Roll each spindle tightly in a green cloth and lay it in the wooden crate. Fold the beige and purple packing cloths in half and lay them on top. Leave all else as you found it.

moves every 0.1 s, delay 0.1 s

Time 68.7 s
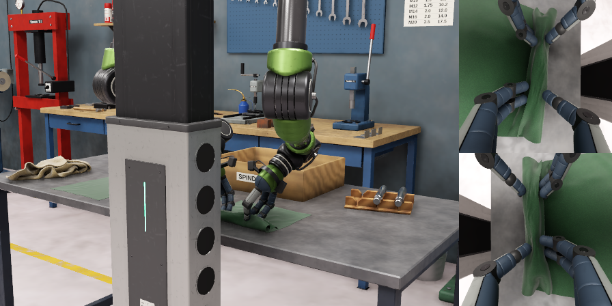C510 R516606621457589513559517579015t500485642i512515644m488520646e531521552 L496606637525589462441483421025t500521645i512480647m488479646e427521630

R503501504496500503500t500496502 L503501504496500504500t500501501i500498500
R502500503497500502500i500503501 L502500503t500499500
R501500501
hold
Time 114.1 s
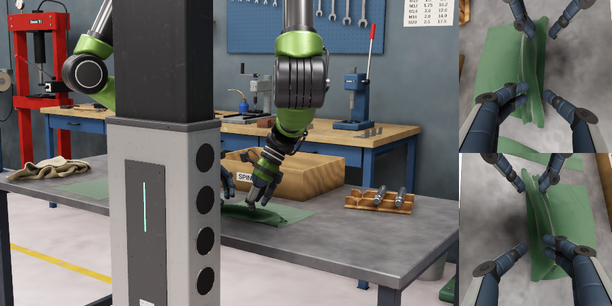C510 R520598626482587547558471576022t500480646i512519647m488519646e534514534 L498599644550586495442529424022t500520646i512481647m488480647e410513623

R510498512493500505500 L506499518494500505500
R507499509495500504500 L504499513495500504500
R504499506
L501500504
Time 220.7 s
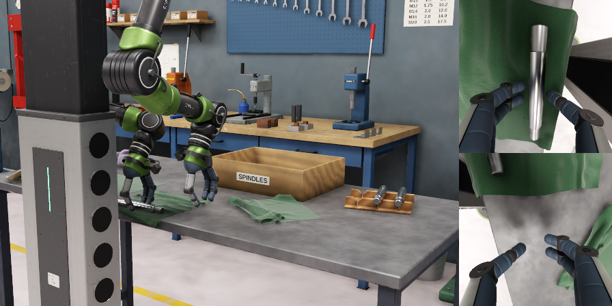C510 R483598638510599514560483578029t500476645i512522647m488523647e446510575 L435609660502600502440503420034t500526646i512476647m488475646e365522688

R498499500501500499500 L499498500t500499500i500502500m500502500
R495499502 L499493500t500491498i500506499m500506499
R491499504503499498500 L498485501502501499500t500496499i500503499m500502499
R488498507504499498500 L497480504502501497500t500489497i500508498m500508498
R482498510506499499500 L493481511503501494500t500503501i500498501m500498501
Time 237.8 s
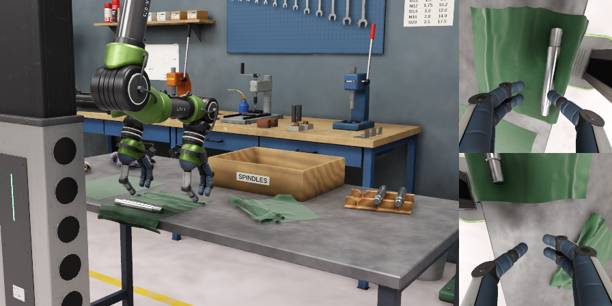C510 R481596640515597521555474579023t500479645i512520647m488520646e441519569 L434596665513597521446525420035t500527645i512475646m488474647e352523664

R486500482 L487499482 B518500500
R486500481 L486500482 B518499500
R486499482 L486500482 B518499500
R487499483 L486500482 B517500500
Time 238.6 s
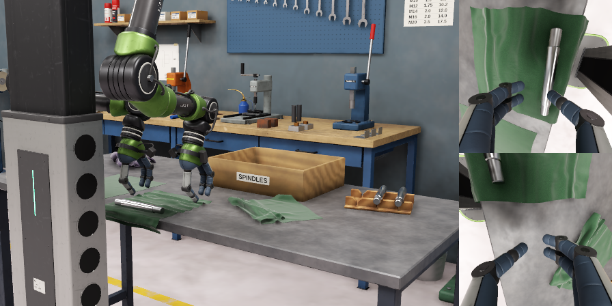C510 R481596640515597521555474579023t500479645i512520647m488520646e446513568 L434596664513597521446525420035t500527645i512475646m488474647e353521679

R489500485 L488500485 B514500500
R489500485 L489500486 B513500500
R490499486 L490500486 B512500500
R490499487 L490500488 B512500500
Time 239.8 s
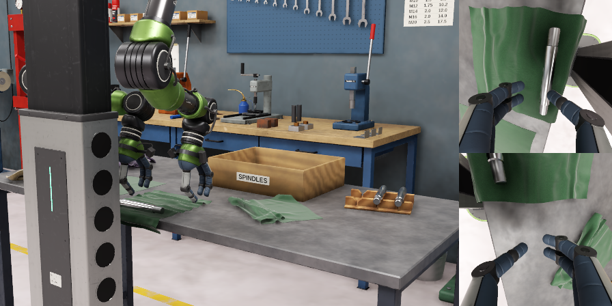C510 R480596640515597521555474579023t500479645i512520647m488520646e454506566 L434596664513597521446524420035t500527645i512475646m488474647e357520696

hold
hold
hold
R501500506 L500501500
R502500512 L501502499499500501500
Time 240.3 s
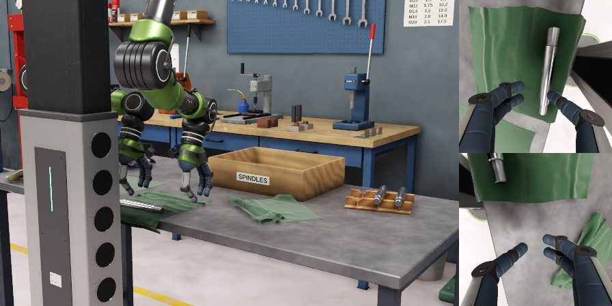C510 R480596639515597521555474579023t500479645i512520647m488520646e454506566 L433596664513597521446524420035t500527645i512475646m488474647e357520696

R503501521500501500500 L501504498497500502500
R504502528 L501505497496500502500
R506503535499501501500 L501506496496500503500
R506503539499501501500 L501507496496500503500
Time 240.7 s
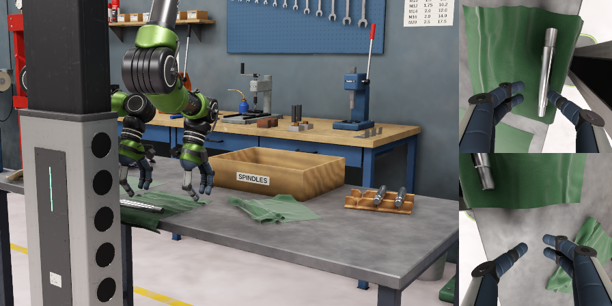C510 R481596646515597521556474579024t500479645i512520647m488520646e457509570 L434598663512598518445521419035t500527645i512475646m488474647e358520695

R507502542499502501500 L502507495495500503500
R506502543 L501508495495500503500
R505502543 L501508495495500503500
R501503543499501501500 L501508496495500503500
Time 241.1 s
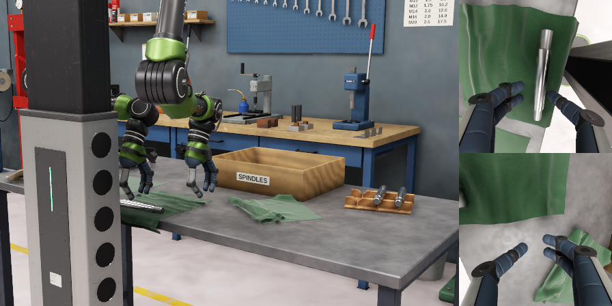C510 R483597660515597520557475578024t500479645i512520647m488520646e462516581 L434600661508599513445515418035t500527645i512475646m488474647e359521694

R494503541 L501508497495500503500
R486503539498501501500 L501507497496500502500
R479504536498501502500 L500507498497500502500
R475504534498500502500 L500506498497500501500
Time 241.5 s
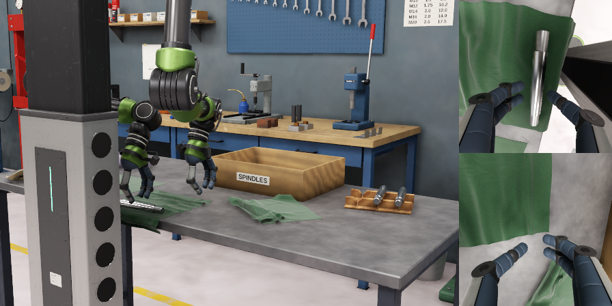C510 R482598671514597519558477578024t500479645i512520647m488520646e468521592 L434602660505600508444510418035t500527645i512475646m488474647e361521692

R473504533498500502500 L500506499497500502500
R472504533498500502500 L500506499
R472504533498500502500 L500506499498500502500
R472506532497500503500 L500507499498500502500
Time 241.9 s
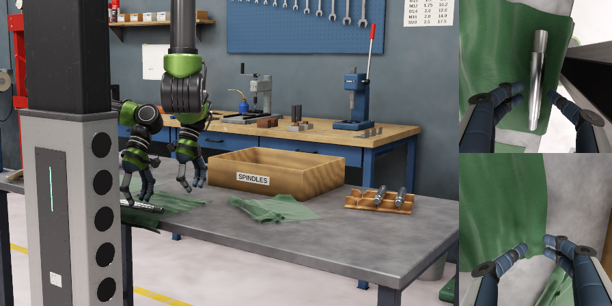C510 R473600684513598516559480578024t500479645i512520647m488520646e472523603 L435605660503600505444506417035t500527645i512475646m488474647e363522691

R474509529496500504500 L500508499
R477513524494500505500 L500508499
R481513518494500505500 L499508499499500500500
R485512512495500504500 L500506499
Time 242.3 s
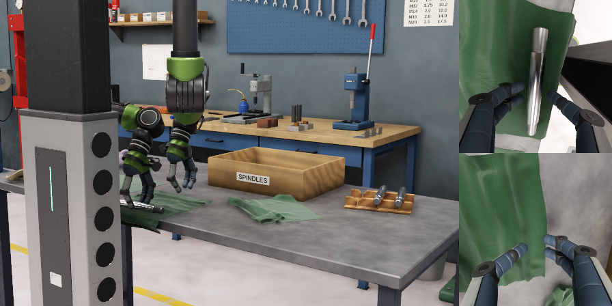C510 R464603693509599511560486579024t500479645i512520647m488520646e473524616 L434607659502600503444503417035t500527645i512475646m488474647e364522690

R491507506497500503500 L500504499
hold
hold
R500500499
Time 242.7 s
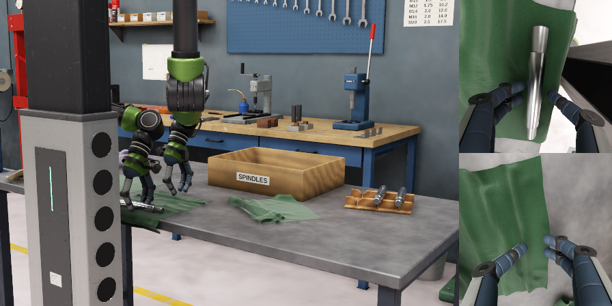C510 R461606696505600507560491579024t500479645i512520647m488520646e473524623 L435609659502600502444503417035t500527645i512475646m488474647e365522690

hold
hold
R500504500499500501500 Lt500495500i500504500m500505500
R500507500497500502500
R500509500497500503500 Lt500495500m500505500
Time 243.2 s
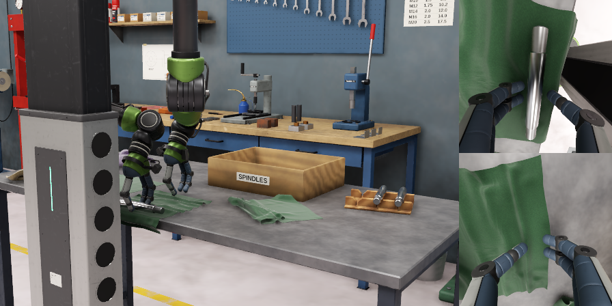C510 R461606695505600507560491579024t500479645i512520647m488520646e473524623 L435609659502600502444503417035t500527645i512475646m488474647e365522690

R500508500 Lt500495500i500504500m500505500
R500506499499500501500 Lt500495500i500504500m500505500
R499504499 Lt500495500m500500499
Lt500495500i500499500m500499500
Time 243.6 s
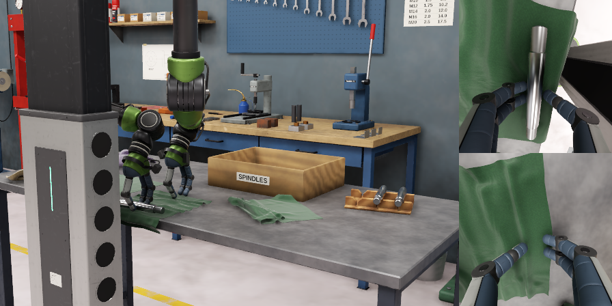C510 R461609696503600504560495580023t500479645i512520647m488520646e473524626 L435609659502600502444503417023t500520645i512479646m488480647e365522690

Lt500496499i500503500m500504499
Lt500488495i500510497m500511497
Rt500499501 Lt500481491i500516495m500518494
Lt500480490i500517493m500519493
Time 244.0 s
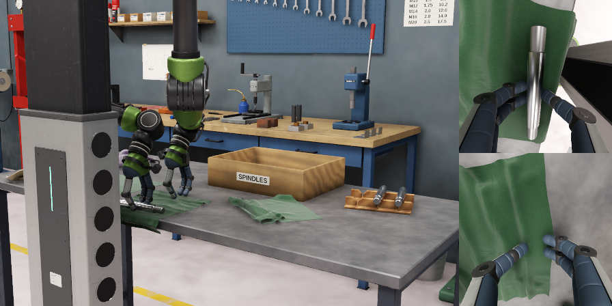C510 R461609696503600504560496580023t500480645i512520647m488520646e473524626 L435609659502600502444503417020t500517645i512480647m488480647e365522690

Rt500498501 Li500517494
Lm500518494
hold
hold
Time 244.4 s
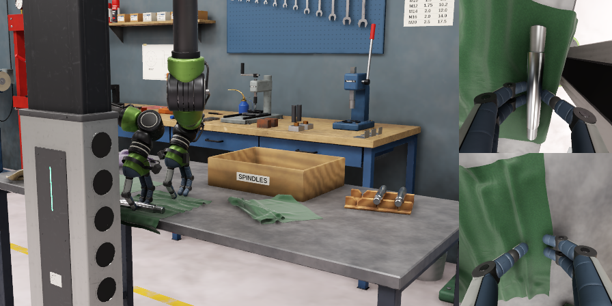C510 R461609696503600503560496580023t500480645i512520647m488520646e473524626 L435609659502600502444503417018t500516644i512480646m488481646e365522690

hold
Rt500497501
R501501500 L500497500
R502501502 L500495501
R504501504 L502492502
R505502506t500498501 L504490504
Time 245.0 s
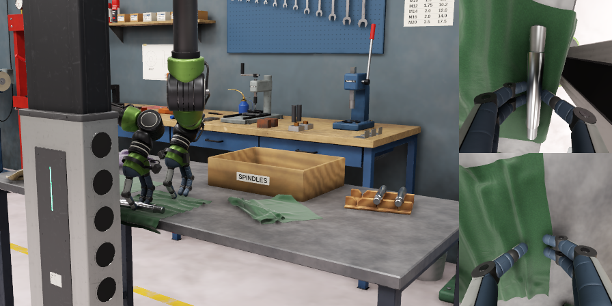C510 R461609696502600503560496580024t500479645i512520647m488520646e473524627 L435608660502600502444503417018t500516644i512480646m488481647e365522690

R508502509 L506491507
R510502512 L508492510501501500500
R511502513t500500501 L510494512
R511502513 L511496513
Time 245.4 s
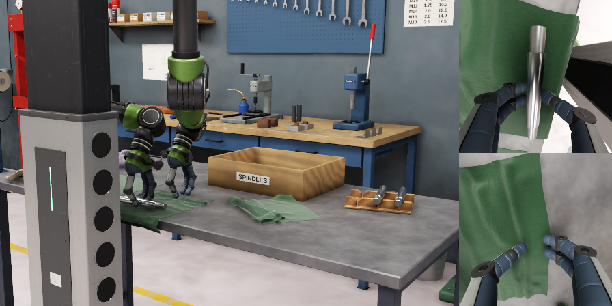C510 R463609699502600503560496580025t500477646i512520647m488520646e473524629 L436606662502600502444503417018t500516644i512480646m488481647e365522689

R511502513t500501500 L511498514500501500500
R511502513 L510498514500502500500
R511502514t500501500 L510498514
R511502514 L510498514501502499500
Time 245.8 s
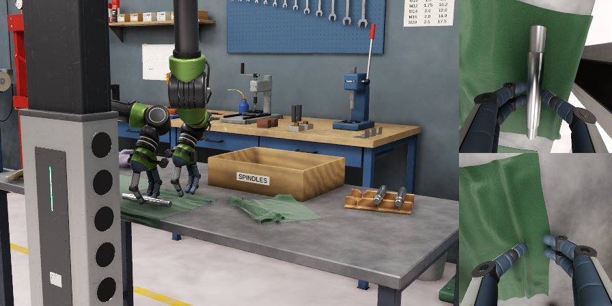C510 R467609703502600503560496580024t500478646i512520647m488520646e474523634 L440606666502600503443503418018t500516644i512480646m488481647e367523687

R511502513 L510498514
R511502513 L511498513
R511502513 L511498513501501500500
R511502513 L511498513
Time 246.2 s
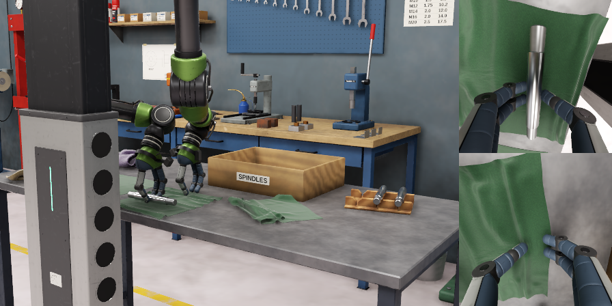C510 R470609708502600503560496580023t500479646i512520647m488520646e474522639 L443606671502600503441504419018t500516644i512480646m488481647e370523686

R510502512 L510498513
R509502511 L508499512500501500500
R507502509 L507498509
R506502507 L506498506
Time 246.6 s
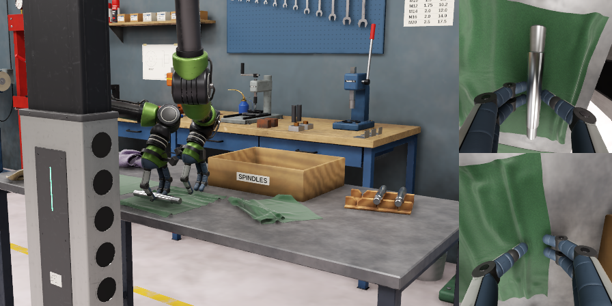C510 R474609712502600503560496580023t500479646i512520647m488520646e475521644 L446606675502600503441504419018t500516644i512480646m488481647e373524685

L503498503501501500500
hold
L500498500
hold
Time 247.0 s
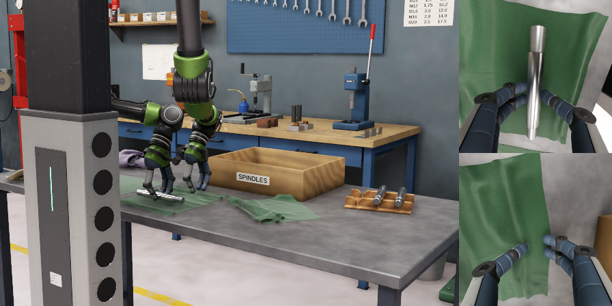C510 R475609714502600503560496580023t500479646i512520647m488520646e476520646 L448606677502600504440504420018t500516644i512480646m488481647e375524685

hold
R500499499 L500500500499502500500
R500495499502500499500t500499500 L500502501499504500500
R502490496504500497500 L500505501499504500500
R503486492507500495500 L500505500499503500500
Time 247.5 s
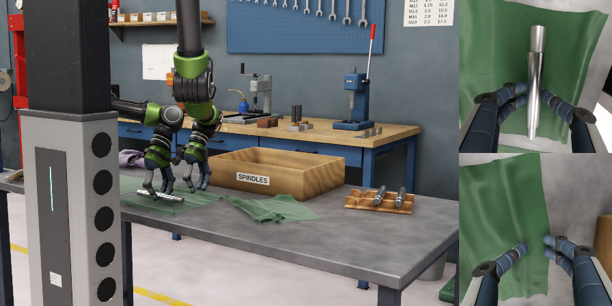C510 R475609714502600504560496580024t500479646i512520647m488520646e476521646 L448606678502600503438504421018t500516644i512480646m488481647e375524685

R508483485508500493500 L500505499500502500500
R511484480508500494500t500501500
R509488483 L499501499
R506494490503500498500
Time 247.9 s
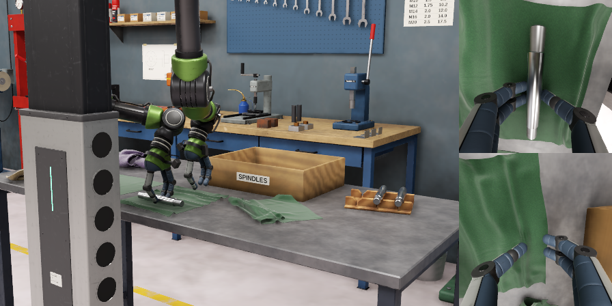C510 R477604711508599511560486579024t500478646i512520647m488520646e475523635 L448608678502600502436503423018t500516644i512480646m488481647e377524685

hold
L500499500
hold
R499499499
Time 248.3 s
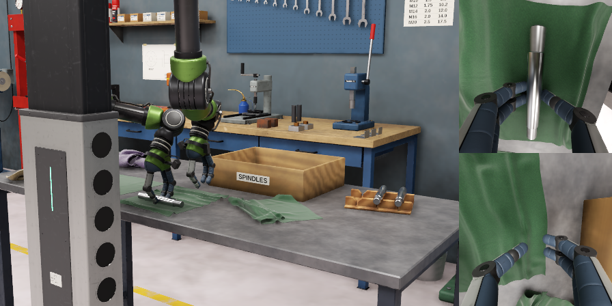C510 R479602709510599514559483579023t500479646i512520647m488520646e475524631 L448609678502600503436503423018t500516644i512480646m488481647e377524685

L499500498t500490496i500509497m500509497
Lt500499500i500501500m500501500
L499500499t500501500i500498500m500499500
Lt500502500i500497500m500497500
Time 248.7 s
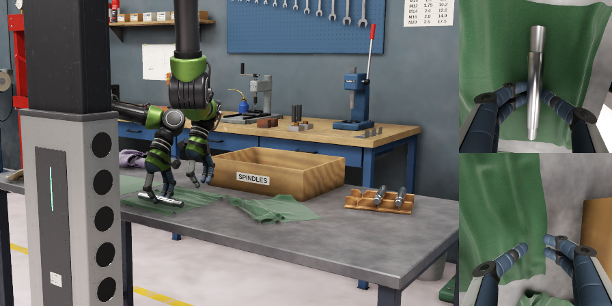C510 R479602708510599514559483579023t500479646i512520647m488520646e474524631 L448609678502600503436504423019t500517645i512480647m488481647e377524685

Lt500503500i500496500m500496500
Lt500506500i500496500m500496500
Lt500506500i500498500
hold
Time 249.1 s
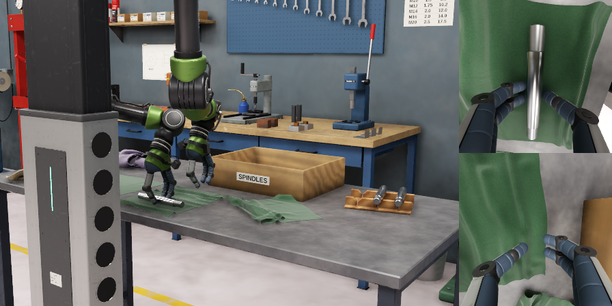C510 R479602709510599514559483579023t500479646i512520647m488520646e475524631 L448609678502600503436503423027t500520645i512476647m488477647e377524685

hold
Lt500501501
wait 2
R503499494 L500498499t500501500
R506498487 L500495499
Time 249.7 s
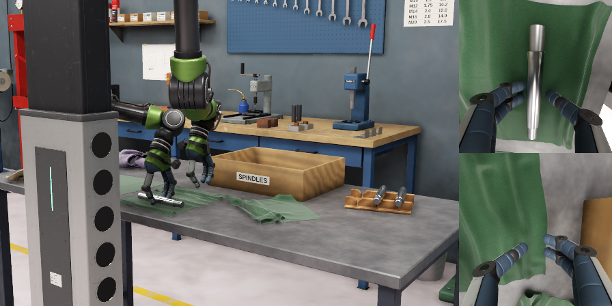C510 R479602708510599514559483579023t500479646i512520647m488520646e475524631 L448609678502600503436503423032t500525646i512475647m488475647e377524685

R512497478501501499500 L499492499501499499500
R516496471 L499489499502499498500
R520495464 L499487499503499498500
R521494462501501499500 L499486499503499498500
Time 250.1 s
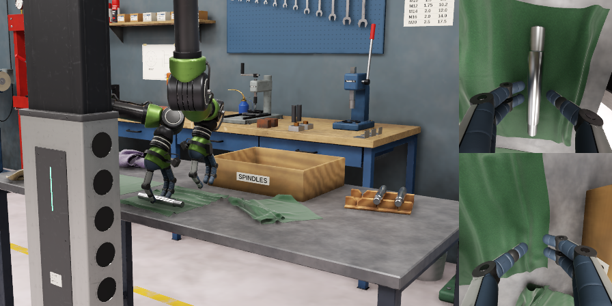C510 R482602703511598514560482578023t500479646i512520647m488520646e474524626 L448607678503600503436504423033t500526645i512475647m488475647e375524685

R516495471 L498490499
L498494499501500499500
R503499494 L499498500
hold
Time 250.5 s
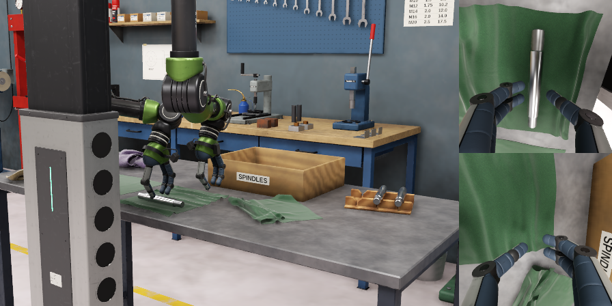C510 R488600693511598515560481577023t500479646i512520647m488520646e473524616 L448603678505600506437507423033t500526645i512475647m488475647e373524685

hold
hold
R499499484t500503499i500498500m500499500 L495497500t500495500i500505500m500506500
R499498469t500507498i500495499m500496499 L490494501501500499500
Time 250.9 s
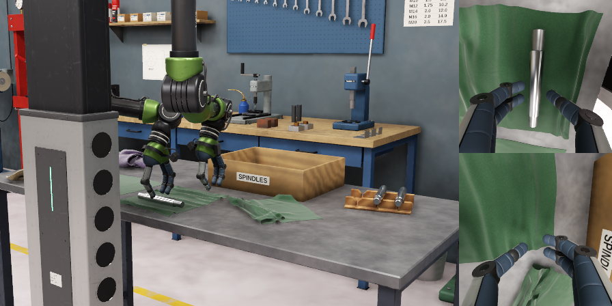C510 R488600693512598515560481577023t500479646i512520647m488520646e472524616 L448603678505600506437508423033t500526645i512475647m488475647e373524685

R494498456499501501500t500503499i500498499m500499499 L483493503t500495500i500505500
R489498452t500499500i500500501m500500501 L477495504t500496499i500503499m500504499
R485499452498501501500t500497501i500502501m500501501 L474497505t500489496i500509497m500510497
R483500453t500497501 L473498505t500499500i500501500m500501500
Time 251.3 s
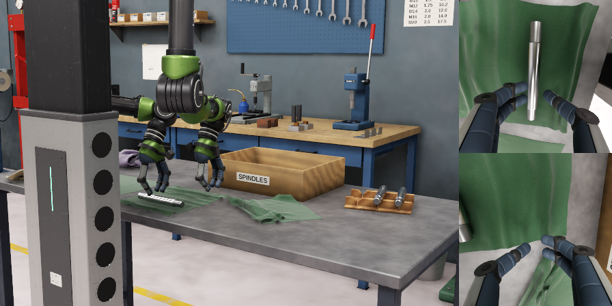C510 R487600682511598514561482577017t500483644i512517646m488518646e470524606 L444601679506600507437509423023t500520645i512480647m488481647e368523685

R481500454498501501500 L474498505
R479501455498501501500 L473499505m500496501
R473501460497501503500 L473500504499500501500
R466502466496500503500 L473501503
